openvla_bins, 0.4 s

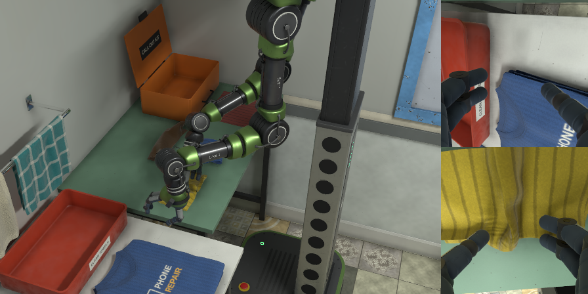R -106 130 2073, 0 79 61, 34 -58 74, 55, tips 0 -37 146, 12 35 147, -12 36 147. L -197 219 1824, -47 58 66, 81 58 7, 59, tips 0 39 146, 12 -37 146, -12 -38 146. Base. Camera 1401, 1 -80 -60

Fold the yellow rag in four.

127 134 132 128 128 128 91 128 132 127 128 125 128 128 125 127 128 128 128 128 128 128 121 128 128 128 128 128 128 128 128 128 128 128 128
